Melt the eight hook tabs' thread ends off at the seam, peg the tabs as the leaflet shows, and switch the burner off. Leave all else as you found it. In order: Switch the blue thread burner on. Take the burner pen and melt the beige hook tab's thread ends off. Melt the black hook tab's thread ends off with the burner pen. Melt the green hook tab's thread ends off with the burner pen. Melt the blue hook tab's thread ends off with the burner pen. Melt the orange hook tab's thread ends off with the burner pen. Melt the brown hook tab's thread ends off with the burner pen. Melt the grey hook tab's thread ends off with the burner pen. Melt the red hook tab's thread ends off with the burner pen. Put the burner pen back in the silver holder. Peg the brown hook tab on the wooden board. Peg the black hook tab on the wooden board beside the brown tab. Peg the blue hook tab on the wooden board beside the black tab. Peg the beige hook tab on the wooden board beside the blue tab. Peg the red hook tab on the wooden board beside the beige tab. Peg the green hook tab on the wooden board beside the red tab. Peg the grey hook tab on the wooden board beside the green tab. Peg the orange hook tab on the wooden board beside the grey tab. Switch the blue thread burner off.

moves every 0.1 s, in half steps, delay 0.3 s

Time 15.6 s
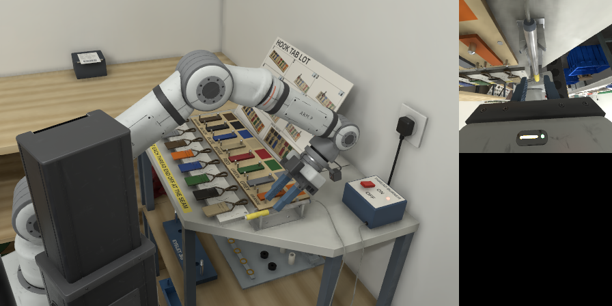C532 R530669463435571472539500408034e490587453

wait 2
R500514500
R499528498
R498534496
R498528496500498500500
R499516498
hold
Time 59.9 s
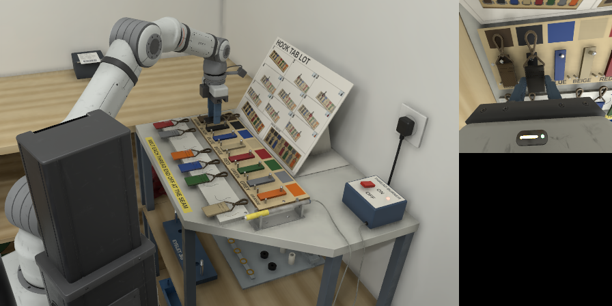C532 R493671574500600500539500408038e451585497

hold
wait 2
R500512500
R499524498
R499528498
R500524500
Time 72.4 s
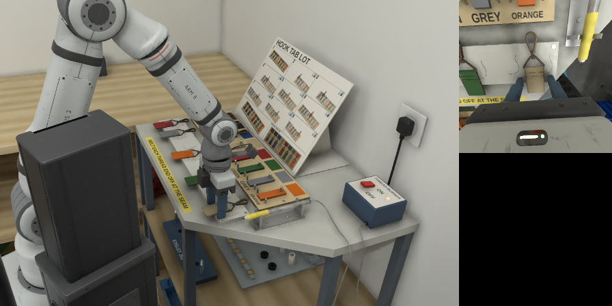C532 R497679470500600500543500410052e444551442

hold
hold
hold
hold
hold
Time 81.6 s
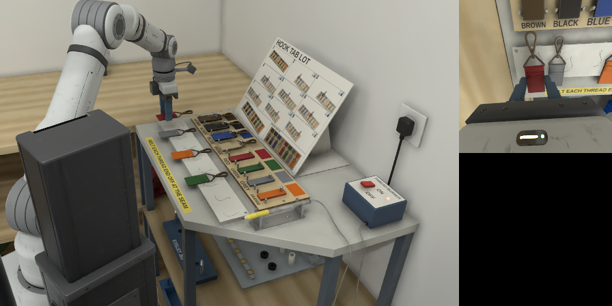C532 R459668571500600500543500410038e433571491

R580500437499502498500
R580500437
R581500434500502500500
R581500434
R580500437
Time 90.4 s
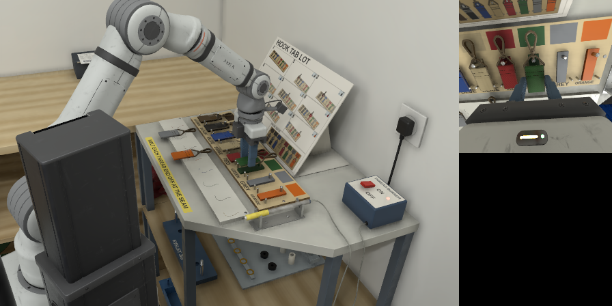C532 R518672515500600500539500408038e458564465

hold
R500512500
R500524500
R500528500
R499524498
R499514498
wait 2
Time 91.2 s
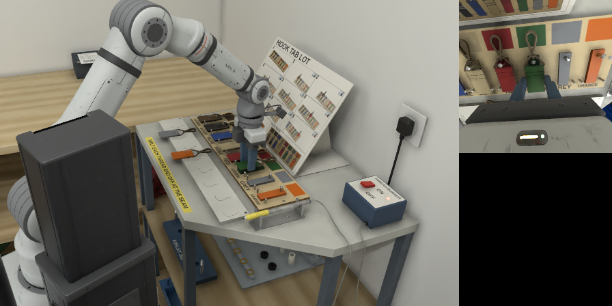C532 R518677515500600500539500408038e460566467

R500500500500500500514
hold
hold
hold
hold
hold
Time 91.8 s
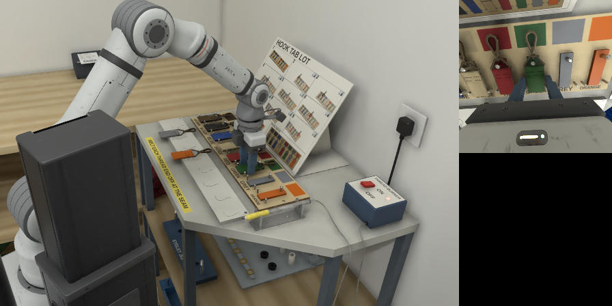C532 R518678515500600500539500408050e460566467

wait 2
R500478500
R495456504
R474450521
R451458540
R433476554
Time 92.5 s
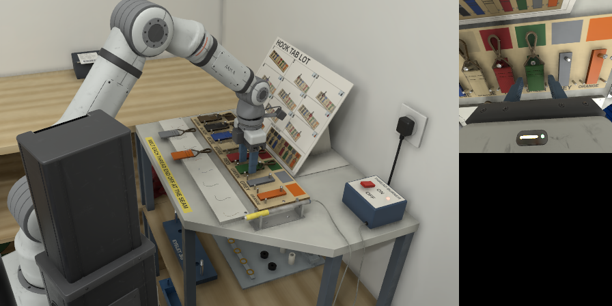C532 R518673515500600500539500408052e458564466

R423492560
R420500563
R421500565500502500500
R420500563
R420502563
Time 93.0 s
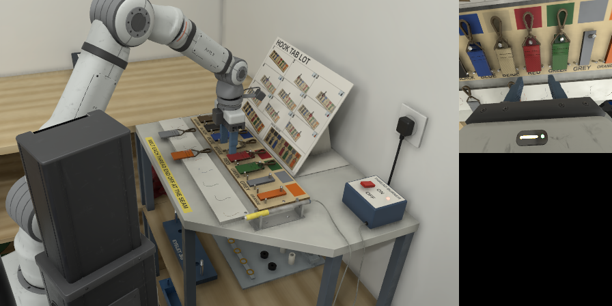C532 R498668531500600500539500408052e448561469

R420500563
R421500565
R420502563
R420502563501502502500
R422504563
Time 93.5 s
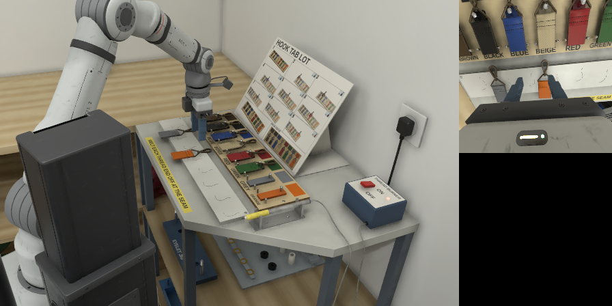C532 R476668549500600500538499408052e440562477

R429508558
R451520540
R474526521
R490520506
hold
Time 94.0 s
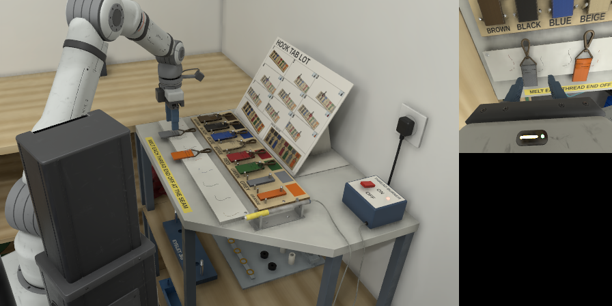C532 R459670562500600500538500407052e432566486

hold
hold
hold
hold
hold
R500512500
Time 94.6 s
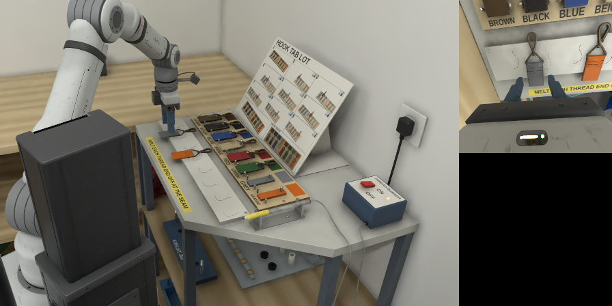C532 R457673563500600500538500407052e432567487

R500524500
R500530500
R500526500499502498500
R500516500
R500504500
hold
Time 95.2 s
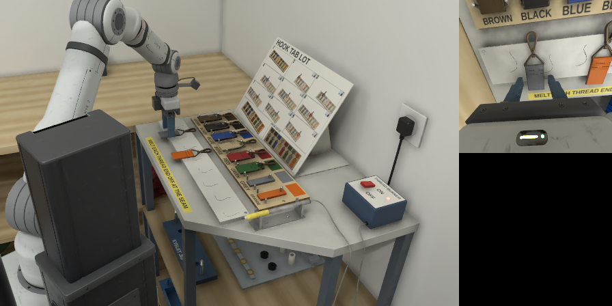C532 R458678563500600500537500407052e433569490

R500500500501500502477
R500500500
hold
hold
hold
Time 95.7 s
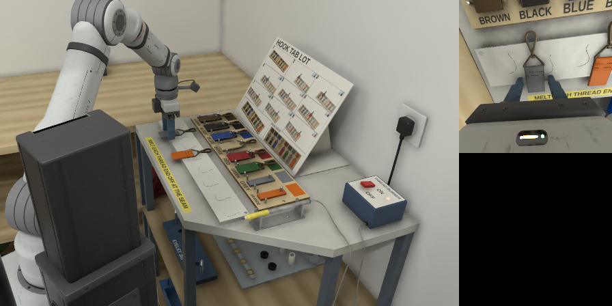C532 R458679563499600500537500407052e433570490

hold
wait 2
R500476500
R504454498
R520446481
R540454462
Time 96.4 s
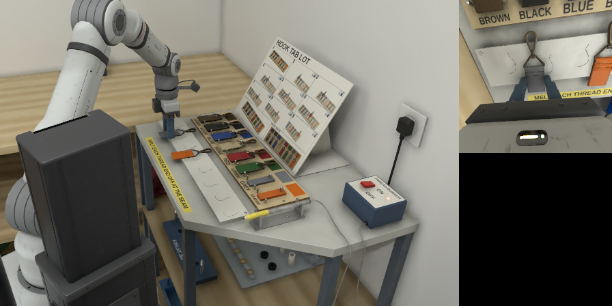C532 R458677563499600500537500407038e433569489

R561472442500498500500
R571490432
R576500427
R578500427
R578500427
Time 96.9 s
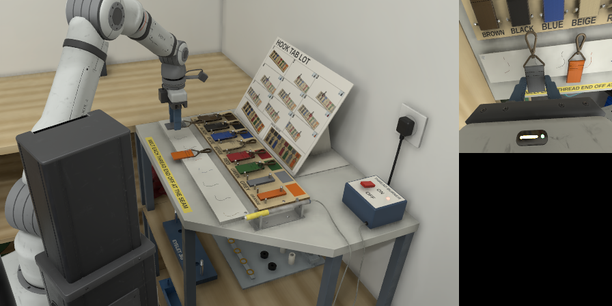C532 R468668553500600500538501407038e436563479

R576500427499498498500
R576500427
R576500427
R577500429
R576500427
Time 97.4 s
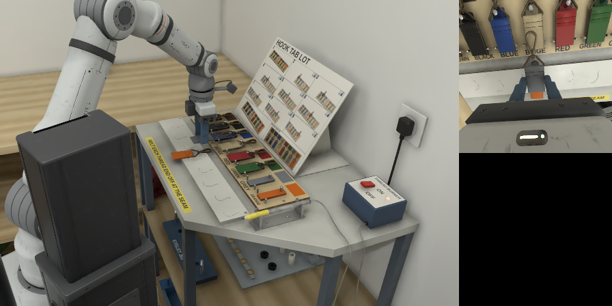C532 R491668531500600500539500408038e444560469

R578500427
R576500427500498500500
R575502430
R570504434
R551514451
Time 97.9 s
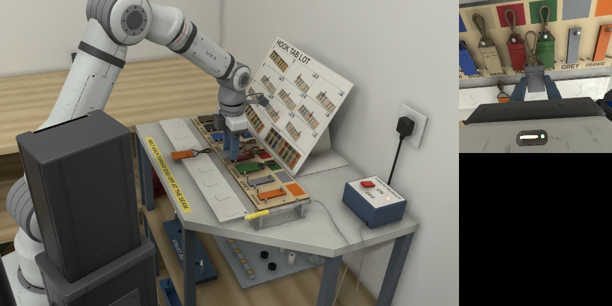C532 R510668513500600500539500408038e453560461

R529522471
R512516488
hold
R500500500
hold
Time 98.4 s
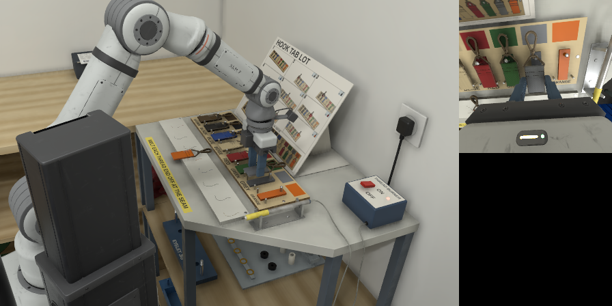C532 R524671500500600500539500408038e460562458

hold
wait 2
R500512500
R500524500
R500528500
R500522500
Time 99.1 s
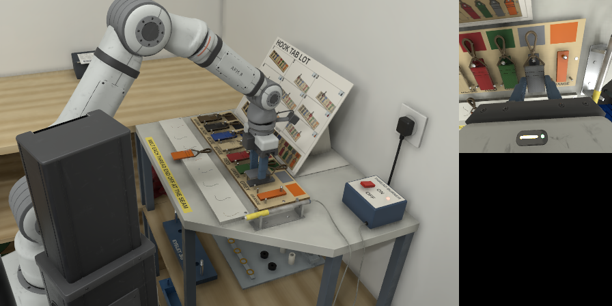C532 R524673500500600500539500408038e460562458

R500512500
hold
hold
R500500500
R500500500500500500514
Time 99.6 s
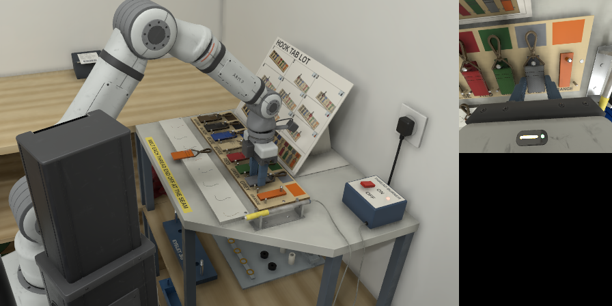C532 R524677500500600500539500408038e462564460

hold
hold
hold
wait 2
R500480500
R497460503
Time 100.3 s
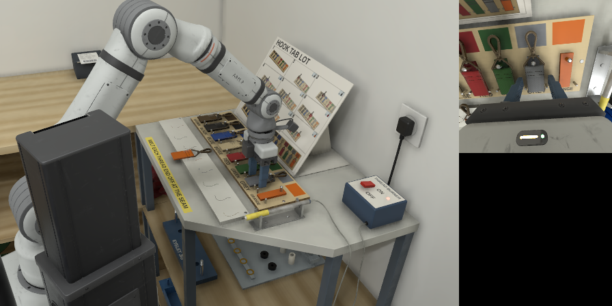C532 R524677500500600500539500408052e462564460

R476450514
R451456529
R431474542500502500500
R420492548
R417500551500502500500
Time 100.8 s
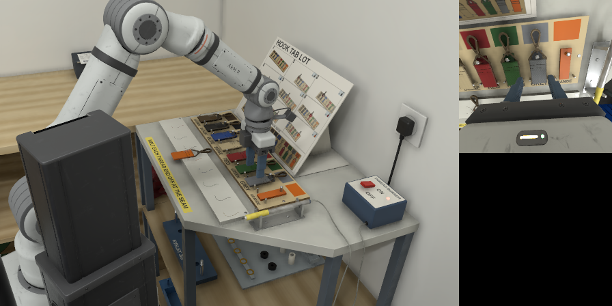C532 R519668503500600500539500408052e456560458

R417502551
R415502550500502500500
R415502550
R417500550501502502500
R417502550
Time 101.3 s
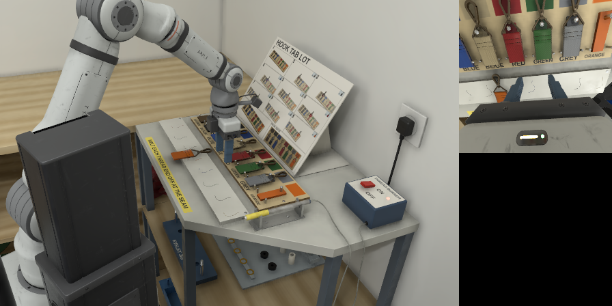C532 R497668517501600500537500407052e445556462

R418506549501502502500
R423512545500504500500
R448520530
R475526517
R492518506
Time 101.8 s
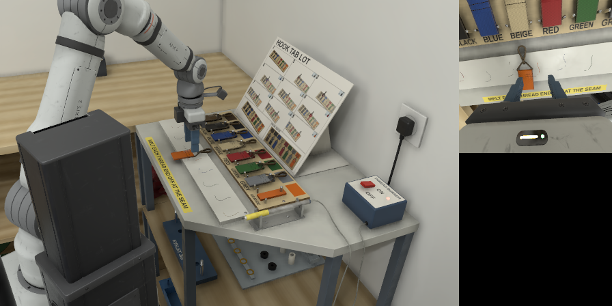C532 R474669530501600500535500406052e436556467

R498506501
hold
hold
hold
hold
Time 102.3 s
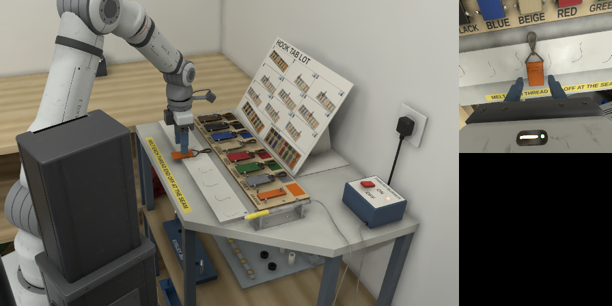C532 R471673532500600500535500406052e435557469

hold
R500512500
R500524500
R500530500
R502526499
R502516499
hold
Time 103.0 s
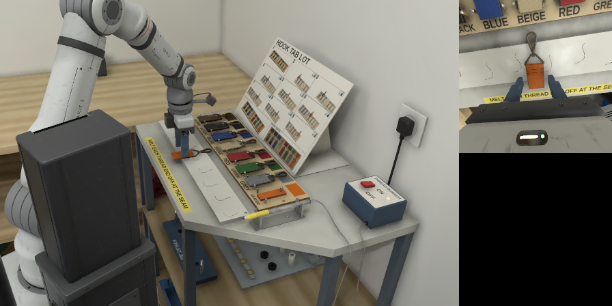C532 R471678532500600500535500406052e437558471

hold
R498498501500500500477
hold
R500500500
hold
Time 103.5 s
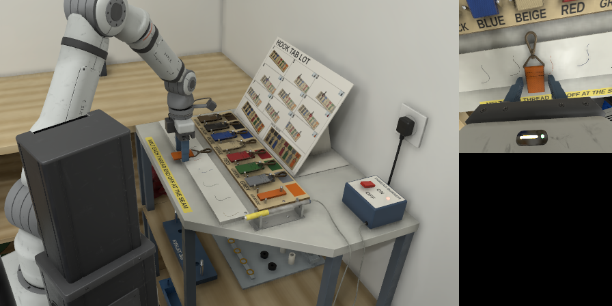C532 R471679532500600500535500406052e437559472

hold
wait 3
R500478500
R503458497
R519448483
R540452471
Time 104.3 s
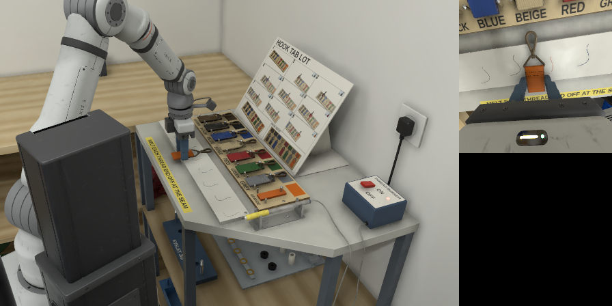C532 R471679532500600500535500406038e437558471

R560468456500498500500
R573490442
R580500437500498500500
R580500437
R580500437500498500500
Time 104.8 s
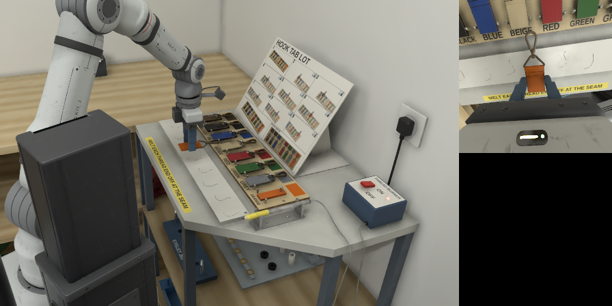C532 R481668525500600500536500407038e439555463

R580500437
R581500439497498499500
R580500437497498499500
R580502437499498498500
R580502437500498500500
